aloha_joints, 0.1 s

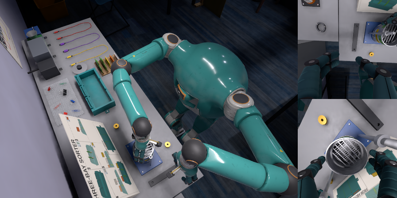R joints 126 26 -79 77 101 -90 41, 492 90 111, 0 0 -100, 80 60 0, 109, tips 0 -64 145, 12 62 147, -12 62 147. L joints 119 90 -66 113 -68 102 -42, 441 283 218, 0 0 -100, -9 -100 0, 40, tips 0 29 146, 12 -28 147, -12 -28 147. Torso joints 380. Base. Camera 648 342 1007, -32 -43 -84, -81 59 0
[2.084, 1.566, -1.153, 1.967, -1.186, 1.787, -0.725, 0.32, 0.000, 0.029, 0.146, 0.012, -0.028, 0.147, -0.012, -0.028, 0.147, 2.203, 0.455, -1.375, 1.351, 1.756, -1.564, 0.723, 0.86, 0.000, -0.064, 0.145, 0.012, 0.062, 0.147, -0.012, 0.062, 0.147, 0.380, 0.000, 0.000, 0.000]

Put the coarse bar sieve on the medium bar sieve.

[2.083, 1.566, -1.154, 1.967, -1.186, 1.787, -0.725, 0.32, 0.000, 0.029, 0.145, 0.012, -0.028, 0.146, -0.012, -0.028, 0.146, 2.255, 0.462, -1.333, 1.313, 1.795, -1.631, 0.703, 0.86, 0.000, -0.063, 0.145, 0.012, 0.063, 0.147, -0.012, 0.062, 0.147, 0.380, 0.000, 0.000, 0.000]
